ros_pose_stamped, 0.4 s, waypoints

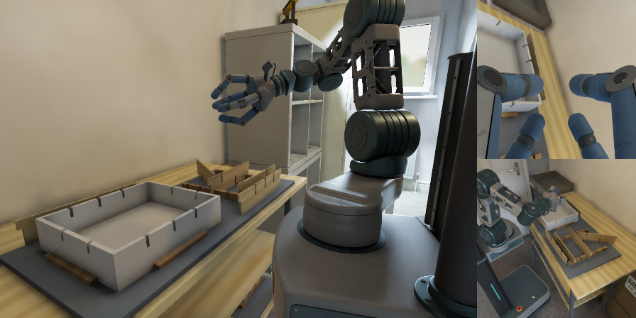R 363 -221 1163, 82 47 -31, 52 -85 8, 45, tips 0 -32 158, 32 0 157, 0 32 157, -32 0 157. Base. Camera 128 502 1189, 24 -94 -23, -97 -25 -1
pose: {position: {x: 0.3633, y: -0.2210, z: 1.1632}, orientation: {x: -0.772, y: -0.244, z: -0.573, w: 0.127}}
gripper: {position: 0.0446}
thumb: {thumb_x: 0.0000, thumb_y: -0.0318, thumb_z: 0.1577}
index: {index_x: 0.0317, index_y: 0.0000, index_z: 0.1573}
middle: {middle_x: 0.0000, middle_y: 0.0318, middle_z: 0.1574}
ring: {ring_x: -0.0316, ring_y: 0.0000, ring_z: 0.1573}
base: {forward: 0.0000, left: 0.0000, turn_left: 0.000}

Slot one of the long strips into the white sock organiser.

pose: {position: {x: 0.3726, y: -0.2746, z: 1.0736}, orientation: {x: -0.861, y: -0.284, z: -0.420, w: 0.038}}
gripper: {position: 0.0447}
thumb: {thumb_x: 0.0000, thumb_y: -0.0317, thumb_z: 0.1574}
index: {index_x: 0.0319, index_y: 0.0000, index_z: 0.1573}
middle: {middle_x: 0.0000, middle_y: 0.0320, middle_z: 0.1573}
ring: {ring_x: -0.0319, ring_y: 0.0000, ring_z: 0.1573}
